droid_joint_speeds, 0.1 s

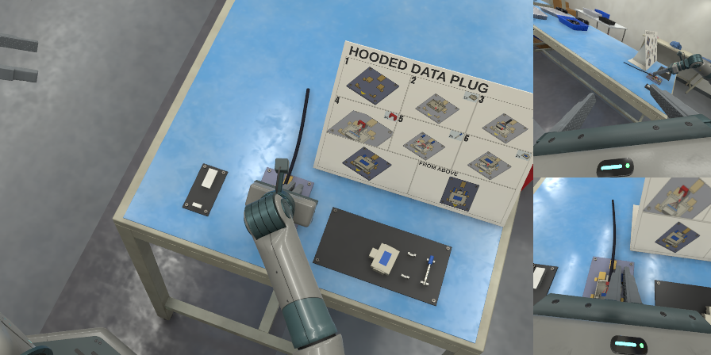R joints 53 42 -58 113 -141 74 43, 699 -183 779, 61 19 -77, 30 -95 0, 6. L joints 3 45 29 122 -86 76 -1, 532 378 937, 64 -67 -38, -53 -74 43, 128. Torso joints 588. Base. Camera 140 -539 2102, 36 28 -89, 62 -78 1

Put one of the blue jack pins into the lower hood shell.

[0.00, 0.00, 0.00, 0.00, 0.00, 0.00, 0.00, 0.84, 0.00, 0.00, 0.00, 0.00, 0.00, 0.00, 0.00, 0.00, 0.000, 0.000, 0.000, 0.00]
